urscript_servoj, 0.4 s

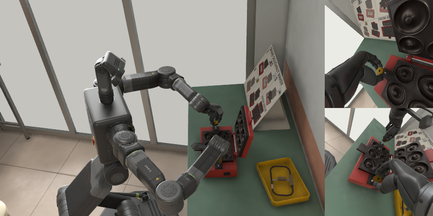R joints 85 78 -79 113 105 -58 -30, 423 -289 106, 0 0 -100, 51 86 0, 20, tips 15 31 124, 23 65 125, 6 66 125, -10 43 56, -22 42 51. L joints 90 0 -85 83 49 -109 109, 518 -51 107, 0 0 -100, -83 -56 0, 19, tips 15 -31 124, 23 -65 125, 5 -66 125, -10 -43 56, -22 -42 51. Torso joints 235. Base. Camera -36 -1360 1372, 17 76 -62, 94 -31 -12
servoj([1.4762, 1.3671, -1.3843, 1.9752, 1.8401, -1.0102, -0.5182]) # right
rq_move(203) # right
set_thumb([0.015, 0.031, 0.124]) # right
set_index([0.023, 0.065, 0.125]) # right
set_middle([0.006, 0.066, 0.125]) # right
set_ring([-0.010, 0.043, 0.056]) # right
set_little([-0.022, 0.042, 0.051]) # right
servoj([1.5671, -0.0014, -1.4793, 1.4521, 0.8522, -1.9060, 1.9098]) # left
rq_move(203) # left
set_thumb([0.015, -0.031, 0.124]) # left
set_index([0.023, -0.065, 0.125]) # left
set_middle([0.005, -0.066, 0.125]) # left
set_ring([-0.010, -0.043, 0.056]) # left
set_little([-0.022, -0.042, 0.051]) # left
set_torso([0.235])
set_base([0.000, 0.000, 0.0000])

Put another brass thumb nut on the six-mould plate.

servoj([1.4598, 1.3685, -1.3937, 1.9813, 1.8240, -0.9843, -0.5215]) # right
rq_move(242) # right
set_thumb([0.016, 0.049, 0.118]) # right
set_index([0.022, 0.056, 0.123]) # right
set_middle([0.006, 0.056, 0.121]) # right
servoj([1.5794, -0.0008, -1.5191, 1.4429, 0.8768, -1.8719, 1.9284]) # left
rq_move(243) # left
set_thumb([0.016, -0.049, 0.118]) # left
set_index([0.022, -0.055, 0.122]) # left
set_middle([0.005, -0.056, 0.121]) # left
set_little([-0.022, -0.042, 0.050]) # left
set_torso([0.236])
set_base([0.000, 0.000, 0.0001])
